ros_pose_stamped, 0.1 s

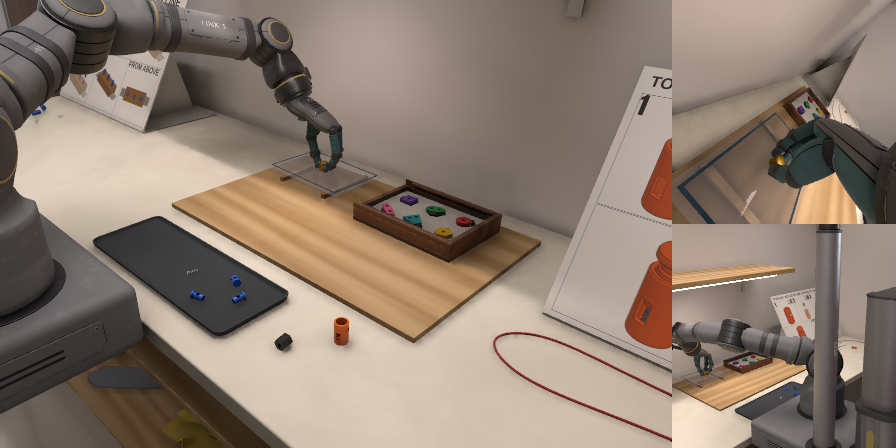R 597 42 801, 0 0 -100, 11 -99 0, 8, tips 13 29 104, 21 50 105, 5 51 105. Base. Camera -45 -607 1165, 64 61 -47, 70 -72 1
pose: {position: {x: 0.5967, y: 0.0420, z: 0.8009}, orientation: {x: -0.999, y: -0.053, z: 0.001, w: 0.001}}
gripper: {position: 0.0080}
thumb: {thumb_x: 0.0128, thumb_y: 0.0295, thumb_z: 0.1040}
index: {index_x: 0.0207, index_y: 0.0497, index_z: 0.1052}
middle: {middle_x: 0.0047, middle_y: 0.0506, middle_z: 0.1047}
base: {forward: 0.0000, left: 0.0000, turn_left: 0.000}

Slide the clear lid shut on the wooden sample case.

pose: {position: {x: 0.5953, y: 0.0287, z: 0.8224}, orientation: {x: -0.999, y: -0.053, z: 0.000, w: 0.001}}
gripper: {position: 0.0000}
thumb: {thumb_x: 0.0137, thumb_y: 0.0402, thumb_z: 0.1003}
index: {index_x: 0.0193, index_y: 0.0429, index_z: 0.1030}
middle: {middle_x: 0.0045, middle_y: 0.0456, middle_z: 0.1027}
base: {forward: 0.0001, left: 0.0000, turn_left: -0.001}
